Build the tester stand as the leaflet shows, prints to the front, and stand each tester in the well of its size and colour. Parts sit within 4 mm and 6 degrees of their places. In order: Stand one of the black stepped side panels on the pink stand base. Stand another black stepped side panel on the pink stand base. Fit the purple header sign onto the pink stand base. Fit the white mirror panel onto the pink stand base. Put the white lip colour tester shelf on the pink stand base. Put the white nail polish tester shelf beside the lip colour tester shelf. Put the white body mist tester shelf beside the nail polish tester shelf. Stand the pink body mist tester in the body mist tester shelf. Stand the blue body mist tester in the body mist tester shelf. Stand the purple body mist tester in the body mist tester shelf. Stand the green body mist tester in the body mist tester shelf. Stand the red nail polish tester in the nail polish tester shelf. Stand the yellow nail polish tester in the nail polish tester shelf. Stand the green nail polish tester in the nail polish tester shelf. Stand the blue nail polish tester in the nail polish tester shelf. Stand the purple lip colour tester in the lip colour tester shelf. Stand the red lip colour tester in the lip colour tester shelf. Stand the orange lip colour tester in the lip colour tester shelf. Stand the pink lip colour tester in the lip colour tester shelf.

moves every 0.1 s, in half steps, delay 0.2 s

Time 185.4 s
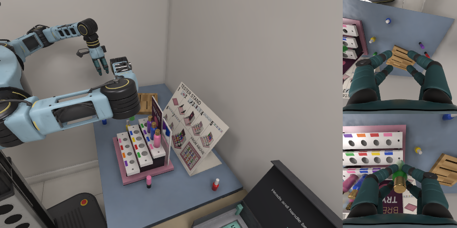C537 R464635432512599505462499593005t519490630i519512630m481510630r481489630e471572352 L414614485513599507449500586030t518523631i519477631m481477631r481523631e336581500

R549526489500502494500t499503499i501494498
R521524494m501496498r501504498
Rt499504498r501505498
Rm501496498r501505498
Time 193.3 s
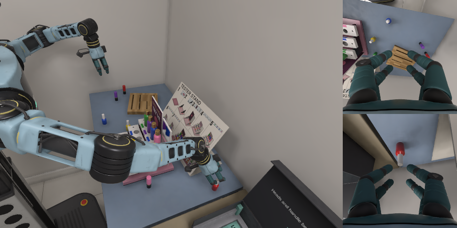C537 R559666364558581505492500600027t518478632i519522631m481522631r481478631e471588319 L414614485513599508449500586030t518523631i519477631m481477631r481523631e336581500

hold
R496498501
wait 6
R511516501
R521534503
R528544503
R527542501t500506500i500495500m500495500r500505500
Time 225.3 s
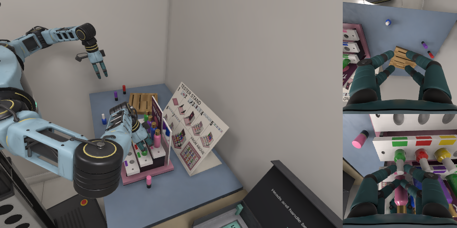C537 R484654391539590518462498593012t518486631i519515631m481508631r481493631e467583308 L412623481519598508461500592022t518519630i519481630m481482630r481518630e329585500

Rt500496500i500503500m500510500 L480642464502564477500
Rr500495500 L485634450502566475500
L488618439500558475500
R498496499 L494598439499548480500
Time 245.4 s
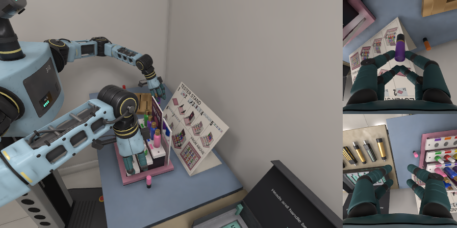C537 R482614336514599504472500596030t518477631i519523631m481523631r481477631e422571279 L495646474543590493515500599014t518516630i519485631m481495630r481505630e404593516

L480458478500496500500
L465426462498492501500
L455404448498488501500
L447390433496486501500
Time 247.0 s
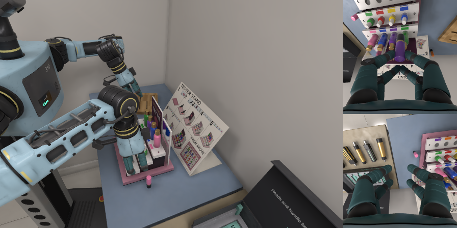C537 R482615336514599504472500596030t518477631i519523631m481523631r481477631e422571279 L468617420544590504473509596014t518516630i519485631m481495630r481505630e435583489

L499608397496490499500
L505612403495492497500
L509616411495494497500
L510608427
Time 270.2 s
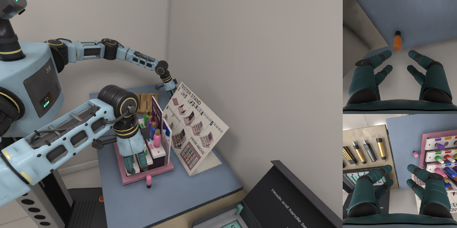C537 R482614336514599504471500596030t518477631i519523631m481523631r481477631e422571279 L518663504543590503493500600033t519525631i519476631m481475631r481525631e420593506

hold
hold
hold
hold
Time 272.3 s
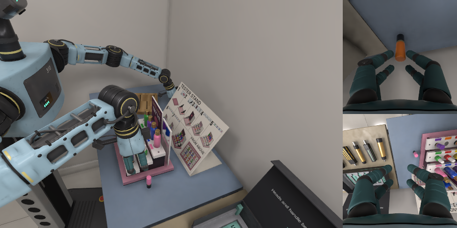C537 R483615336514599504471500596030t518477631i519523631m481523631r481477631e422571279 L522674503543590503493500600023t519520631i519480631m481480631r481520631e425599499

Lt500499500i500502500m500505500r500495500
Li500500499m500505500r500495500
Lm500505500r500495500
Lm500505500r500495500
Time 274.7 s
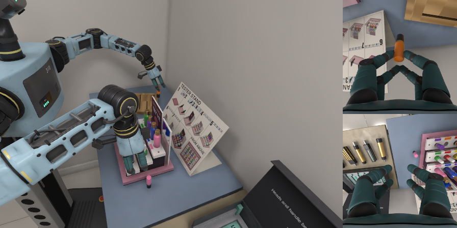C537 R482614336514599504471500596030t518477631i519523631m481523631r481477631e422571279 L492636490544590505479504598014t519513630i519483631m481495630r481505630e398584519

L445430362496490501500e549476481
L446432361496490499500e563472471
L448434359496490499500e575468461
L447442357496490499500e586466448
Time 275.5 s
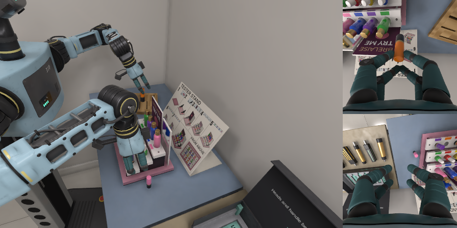C537 R482615336514599504472500596030t518477631i519523631m481523631r481477631e422570279 L474615444544589506468509594014t519513630i519483631m481495630r481505630e415575510

L460554359496494499500
L467584374
L473608389496498501500
L480626408e548554407
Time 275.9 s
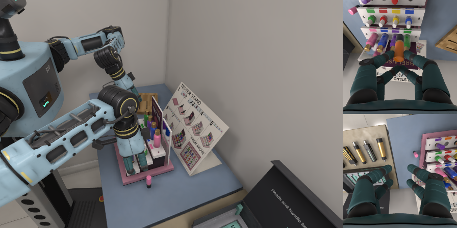C537 R482615336514599504472500596030t518477631i519523631m481523631r481477631e422570279 L468620419544589507463511592014t519514630i519483631m481495630r481505630e431572493

L486634423e536558418
L488630439498500499500
L492618453
L494594470
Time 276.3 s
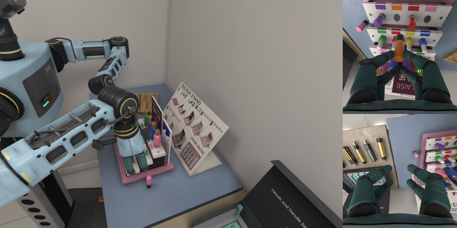C537 R482615336514599504472500596030t518477631i519523631m481523631r481477631e422571279 L465643403544590508462511592014t519514630i519483631m481495630r481505630e442583474

L496568485
L497540495
hold
L496506501
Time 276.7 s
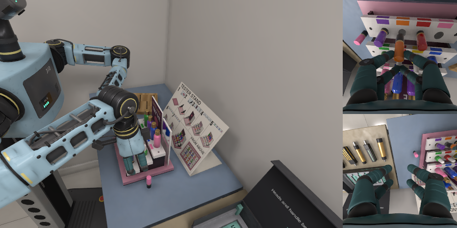C537 R482615336514599504471500596030t518477631i519523631m481523631r481477631e422571279 L464656398544589507462511592014t519514630i519483631m481495630r481505630e443589469

hold
hold
hold
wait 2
L497500505
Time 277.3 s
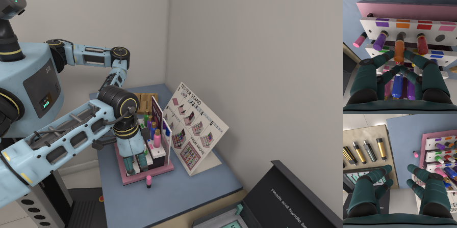C537 R482615336514599504471500596030t518477631i519523631m481523631r481477631e422571279 L464657398544589507462512592014t519514630i519483631m481495630r481505630e443590469

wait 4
L499498502
hold
hold
L497502503498500499500
L497506505497500497500
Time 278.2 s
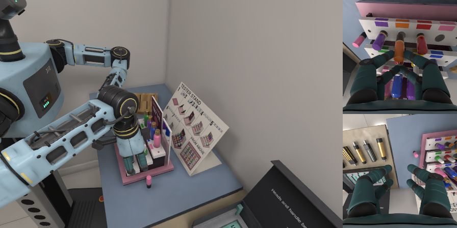C537 R482615336514599504471500596030t518477631i519523631m481523631r481477631e422571279 L464657399544589507462512592014t519514630i519483631m481495630r481505630e442590469

L496510507495500497500
L497512505t499486495i501527487
L497512505498500499500
L496508507
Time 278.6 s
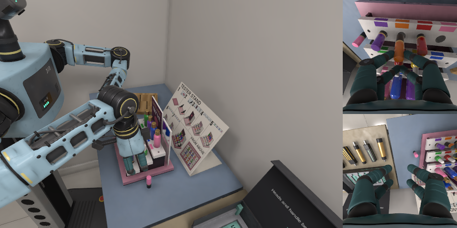C537 R482615336514599504471500596030t518477631i519523631m481523631r481477631e422571279 L464658399545589505462514592014t519514630i519483631m481495630r481505630e442591470

L494506510
L494504510502500499500
L497506505504500501500
L498508499509500504500
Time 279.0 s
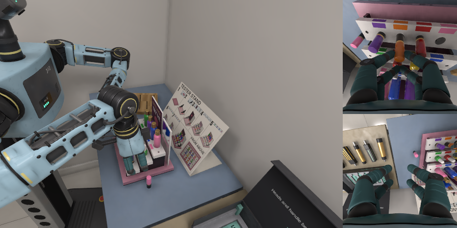C537 R482615336514599504471500596030t518477631i519523631m481523631r481477631e422571279 L464660400546589505462515591014t518515631i519484630m481495630r481505630e442592471

L500508494512500505500
L500510494512500505500
L502510493509500504500
L500510494509500504500t501484493i500525487
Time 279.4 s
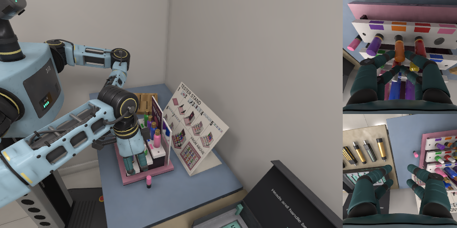C537 R482615336514599504472500596030t518477631i519523631m481523631r481477631e422571279 L464661400544589509462509592014t518515631i519484630m481495630r481505630e442592469

L500508494509500502500
hold
hold
hold
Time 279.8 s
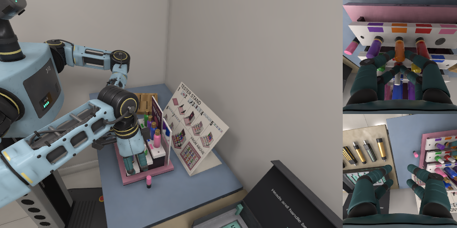C537 R482615336514599504471500596030t518477631i519523631m481523631r481477631e422571279 L465663398542590514462503592014t519515631i519484630m481495630r481505630e443593465

hold
R497520513502494493500t500499500i500501500m500501500r500499500 Lt500487495i500520491m500518490r500482490
R498546525505488486500 Lt500495498i500508497m500507497r500493497
R497580542507480480500 Lt500501500i500499500m500499500r500501500
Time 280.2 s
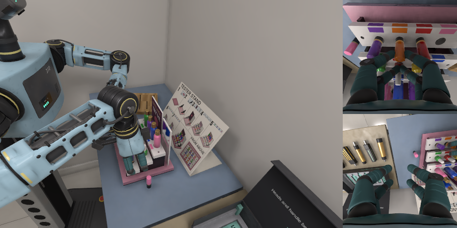C537 R482615336515599504471500596030t518477631i519523631m481523631r481477631e422571279 L465663398542589515462503592014t519515631i519484630m481495630r481505630e443593464

R498604556511474472500i500501500r500499500 Lt500503500i500497500m500497500r500503500
R497624565514468467500 Lt500505500i500496500m500495500r500505500
R498632571517464464500e496538493 Lt500510500i500490500m500485500r500514500
R496636571521464463500 Lt500507500r500514500
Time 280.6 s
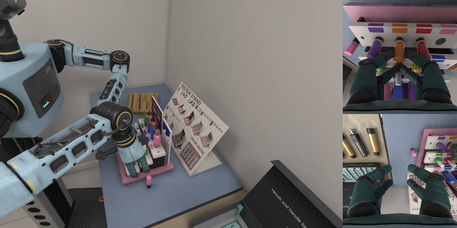C537 R483629343525596510461500592032t518476631i519524631m481524631r481476631e422575278 L465663398542590515462503592019t519517631i519482631m481493630r481508630e443593464

R496634571524464465500 Lt500503500i500497500
R497622565521468472500 Lt500499500i500502500m500494500r500506500
R500606556519474476500 L496494501
R503582543512482484500 L494476500
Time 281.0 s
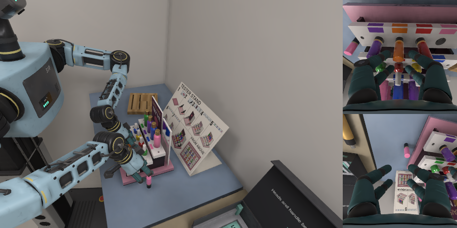C537 R484651355540588527443500582032t518476631i519524631m481524631r481476631e422582278 L465663398542589515462503592034t519524631i519474631m481479631r481521631e443593464

R506558531 L488452503
R505532519 L486430518499504502500e499460529
R503514510501498498500 L487416539499506504500
R499504504 L497412573498512509500
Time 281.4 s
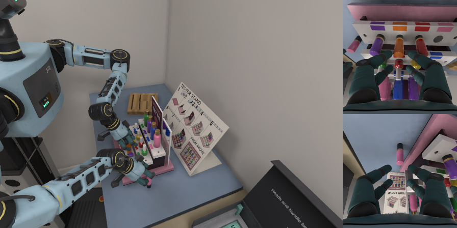C537 R486664362544582537436500576032t518476631i519524631m481524631r481476631e426588280 L464659398542590514462503592030t519523631i519477631m481477631r481522631e443592464

L505412604497516513500
L513414625498520517500
L517414634498522517500
L521412635499524519500
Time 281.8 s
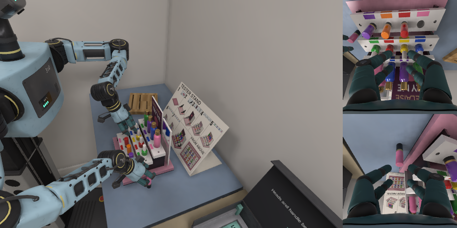C537 R486666362544582538435500576032t518476631i519524631m481524631r481476631e427589281 L464644410538592510469503595030t519523631i519477631m481477631r481522631e440583477

L525410632497528521500
L525414634500530523500
L525418632500528523500e418476572
L523428624501526520500
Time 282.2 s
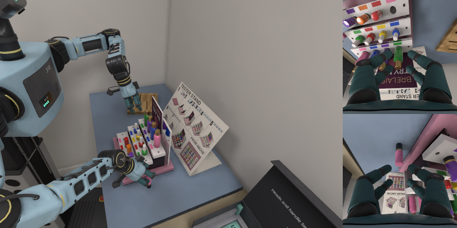C537 R486666363544582538435500576032t518476631i519524631m481524631r481476631e427589281 L467630432529596503483502599030t519523631i519477631m481477631r481522631e427577500

L519438611500522516500
L513454588501516512500
L506468562503510510500
L503480536
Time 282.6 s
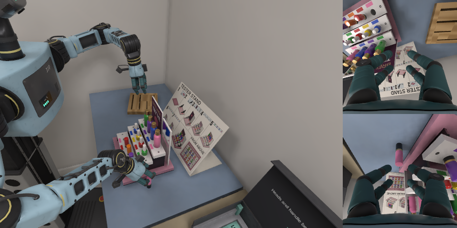C537 R486666363544582537435500576032t518476631i519524631m481524631r481476631e427589281 L471618452518598499498501600030t519523631i519477631m481477631r481522631e414574511

hold
hold
hold
hold
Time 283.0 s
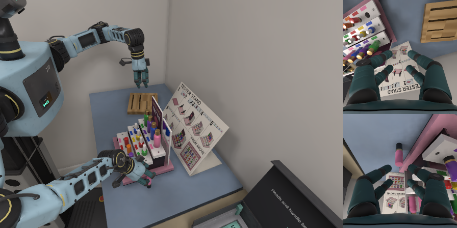C537 R486666363544582537435500576032t518476631i519524631m481524631r481476631e427589281 L472615458515599500501500600030t519523631i519477631m481477631r481522631e411574512

hold
hold
L498500499
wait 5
R505518505
R515536510502500499500
R521544515
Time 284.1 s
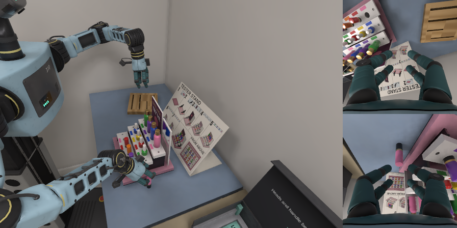C537 R486666363544582537435500576032t518476631i519524631m481524631r481476631e428589282 L472615458515599500501500600030t519523631i519477631m481477631r481522631e411574512

R521542517t500504500i500495500m500496500r500505500
R511528511
Ri500495500 L496498499
Rt500504500i500495500m500496500r500505500
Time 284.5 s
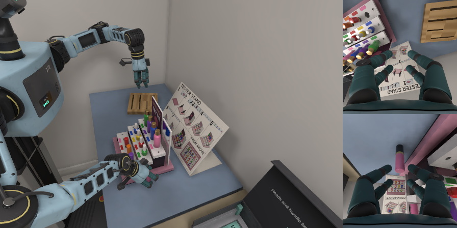C537 R490673365544581538435499576029t518477631i519523631m481523631r481477631e431592285 L472615458515599500501500600030t519523631i519477631m481477631r481522631e411574512

Rt500504500i500495500m500496500r500505500
R498498501i500495500m500496500r500505500
Rt500504500i500495500m500496500r500505500
Rt500499500i500499500m500496500r500505500
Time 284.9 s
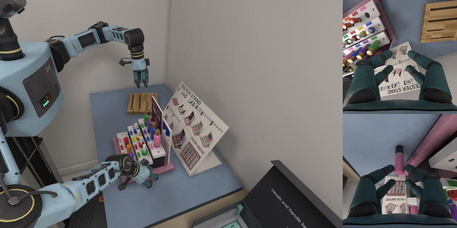C537 R490674366544581538435500576019t518482631i519517631m481518631r481483631e432593286 L471615458515599500501500600030t519523631i519477631m481477631r481522631e411574512

Rm500496500r500505500
Ri500500499m500496500r500505500
Rm500496500r500505500
Rm500496500r500505500
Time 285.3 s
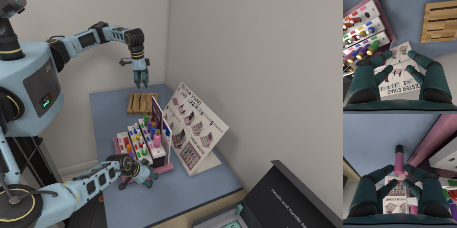C537 R490674366544581538435500576019t518481631i519517632m481514631r481488631e432593286 L472615458515599500501500600030t519523631i519477631m481477631r481522631e411574512

Rm500496500r500505500
Rm500496500r500504500
Rm500496500
Rm500496500
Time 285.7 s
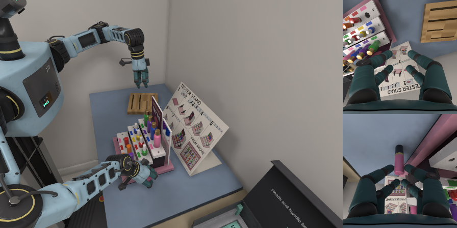C537 R490674366544581538435500576019t518481631i519517631m481510631r481494631e432593286 L472615458515599500501500600030t519523631i519477631m481477631r481522631e411574512

Rt500506498i500491497m500492496r500509495
Rt500512496i500481493m500483491r500518490
R498496501t500517493i500474488m500477486r500525484
R498476499i500476488
R498450499
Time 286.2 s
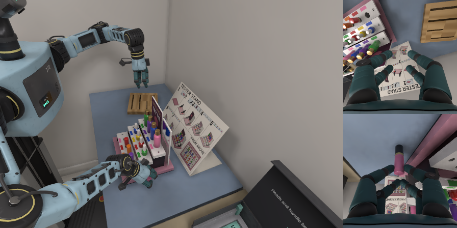C537 R490674366544581538435500576015t518483630i519514630m481507630r481496630e432593286 L472615458515599500501500600030t519523631i519477631m481477631r481522631e411574512

R496418499500502500500
R496392501
R489372507498504499500e488448485
R484360517498506499500
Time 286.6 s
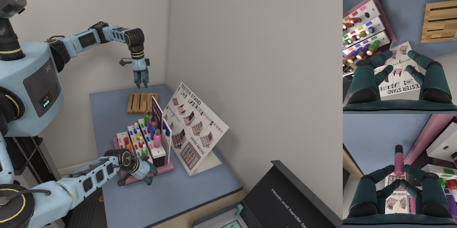C537 R490662365545581538436500577014t518483630i519514630m481506630r481496630e430588283 L472615458515599500501500600030t519523631i519477631m481477631r481522631e411574512

R472362536498508499500
R460370560498510499500
R448394586495510497500
R438422608495512497500e574458576
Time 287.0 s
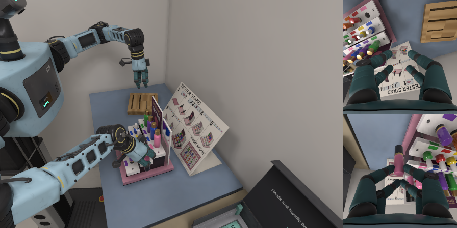C537 R487642369547581535439501579014t518483630i519514630m481506630r481496630e429582282 L472615458515599500501500600030t519523631i519477631m481477631r481522631e411574512

R432454624495514497500e590464604
R427480631497514497500e593474631
R426502634497514497500e587484649
R426516634497512497500
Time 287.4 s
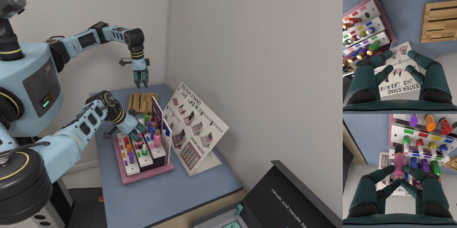C537 R476630389551582528446505584014t518483630i519514630m481506630r481496630e443574298 L472615458515599500501500600030t519523631i519477631m481477631r481522631e411574512

R425530630497512497500
R423542624497514497500
R428560604495514497500
R436576579495516497500
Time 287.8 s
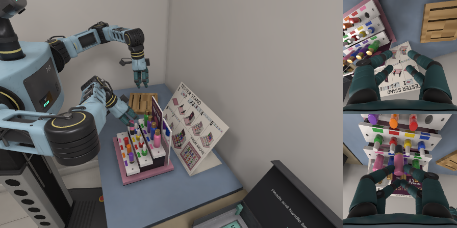C537 R466633409554581523452508587014t518483630i519514630m481506630r481496630e453574319 L472615458515599500501500600030t519523631i519477631m481477631r481522631e411574512

R452590546497514497500
R466592519497510497500
R480580503499506498500
R491560496e495528520
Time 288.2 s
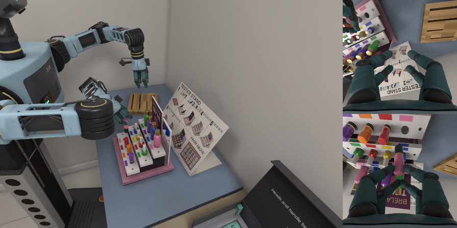C537 R456648422557581514461512591014t518483630i519514630m481506630r481496630e454583347 L471615459515599500501500600030t519523631i519477631m481477631r481522631e411574512

R495536495
hold
hold
hold
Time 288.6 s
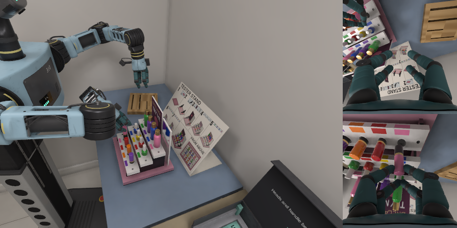C537 R455656422558580514462512592014t518483630i519514630m481506630r481496630e454587349 L472615458515599500501500600030t519523631i519477631m481477631r481522631e411574512

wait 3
R499500496
hold
hold
R499498496
hold
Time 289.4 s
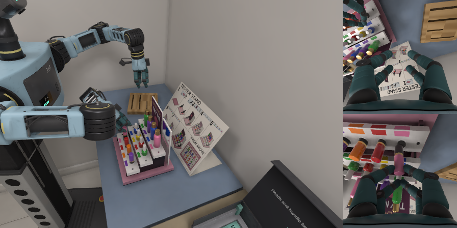C537 R455656422558581514462512592014t518483630i519514630m481506630r481496630e454587349 L472615458515599500501500600030t519523631i519477631m481477631r481522631e411574512

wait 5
R496502499500502500500
R494504500501502502500
R494508500501502504500
R494510500
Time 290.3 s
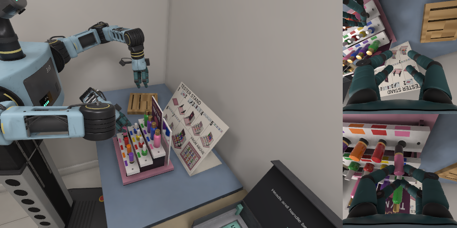C537 R455657421558581514462512592014t518483630i519514630m481506630r481496630e454587349 L472615458515599500501500600030t519523631i519477631m481477631r481522631e411574512

R496512499
R496510501
R495508503
R493504506
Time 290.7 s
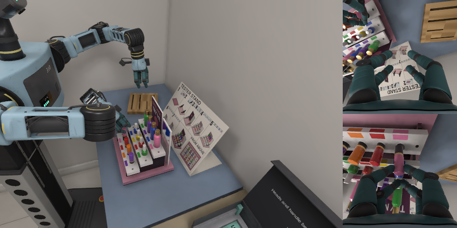C537 R454659422556582513463511592014t518483630i519514630m481506630r481496630e454589349 L472615458515599500501500600030t519523631i519477631m481477631r481522631e411574512

R495504505502500501500
R498504501505500503500
R498506494507500504500
R499508490509500504500
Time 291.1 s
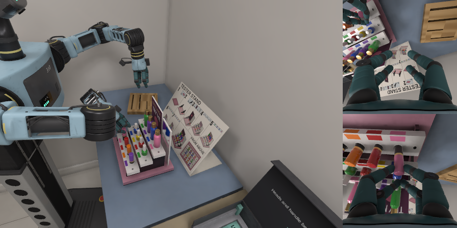C537 R453660423556582514463510592014t518484630i519514630m481506630r481496630e453589350 L472615458515599500501500600030t519523631i519477631m481477631r481522631e411574512

R501508489511500503500
R501510489511500503500
R501508489511500503500
R501508489509500504500
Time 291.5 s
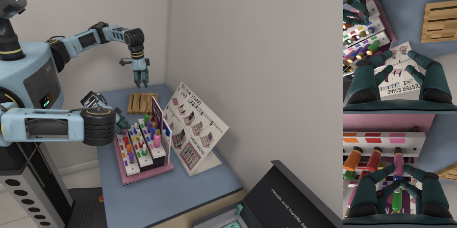C537 R454661422554582518462504593014t518484630i519514630m481506630r481496630e454590347 L472615458515599500501500600030t519523631i519477631m481477631r481522631e411574512

R501506489507500502500
hold
R499502496502500501500
hold
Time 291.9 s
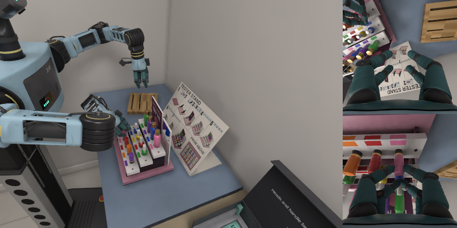C537 R454662421553582522462499593014t518484630i519514630m481506630r481496630e454591343 L472615458515599500501500600030t519523631i519477631m481477631r481522631e411574512

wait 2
Rt500507498i500487495m500488494r500512494
Rt500500501i500501500m500501500r500501500
Rt500498500i500502500m500502500r500498500
Rt500496500i500504500m500504500r500496500
Rt500492500i500507500m500513500r500487500
